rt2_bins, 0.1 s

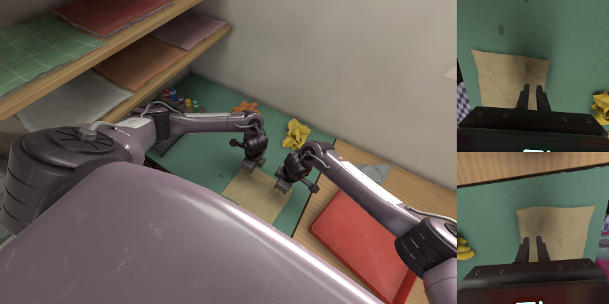R 454 15 90, 7 3 -100, -100 0 -7, 14. L 454 152 89, 8 -4 -100, 100 1 8, 14. Base. Head 35 59. Camera 112 40 809, 41 29 -86, 57 -82 0

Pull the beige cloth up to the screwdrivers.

0 130 130 125 134 131 128 130 131 126 125 122 131 128 130 128 128 128 128 128
